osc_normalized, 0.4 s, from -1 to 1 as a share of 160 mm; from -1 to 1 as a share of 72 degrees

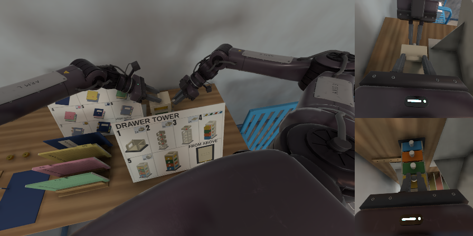R 507 -233 158, 17 65 -74, -96 26 0, 14. L 529 -152 209, -20 -74 -64, -97 26 0, 43. Base. Camera 118 -36 648, 49 -26 -83, -47 -88 0

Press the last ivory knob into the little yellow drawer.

[0.004, 0.032, 0.001, -0.001, -0.003, 0.000, 0.99, 0.000, 0.000, 0.000, 0.000, 0.000, 0.000, 0.40, 0.000, 0.000, 0.000]
